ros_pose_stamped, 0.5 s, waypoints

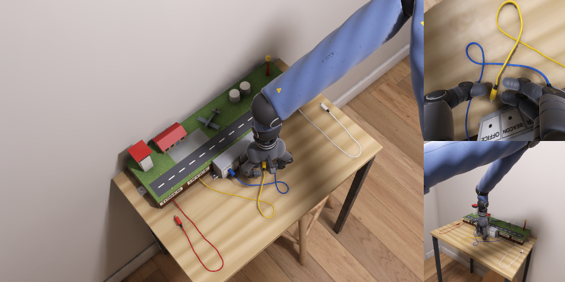R 414 -684 20, 0 -1 -100, 99 11 0, 26, tips 0 -25 159, 15 23 160, -15 23 160. Base. Camera 482 -32 1384, 6 -49 -87, -100 3 -8
pose: {position: {x: 0.4145, y: -0.6836, z: 0.0198}, orientation: {x: 0.667, y: 0.745, z: -0.001, w: 0.003}}
gripper: {position: 0.0256}
thumb: {thumb_x: 0.0000, thumb_y: -0.0249, thumb_z: 0.1587}
index: {index_x: 0.0152, index_y: 0.0233, index_z: 0.1604}
middle: {middle_x: -0.0152, middle_y: 0.0232, middle_z: 0.1601}
base: {forward: 0.0000, left: 0.0000, turn_left: 0.000}

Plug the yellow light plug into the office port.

pose: {position: {x: 0.4144, y: -0.6912, z: 0.0148}, orientation: {x: 0.664, y: 0.744, z: 0.046, w: 0.048}}
gripper: {position: 0.0146}
thumb: {thumb_x: 0.0000, thumb_y: -0.0182, thumb_z: 0.1573}
index: {index_x: 0.0152, index_y: 0.0176, index_z: 0.1589}
middle: {middle_x: -0.0152, middle_y: 0.0175, middle_z: 0.1586}
base: {forward: 0.0002, left: 0.0002, turn_left: 0.000}
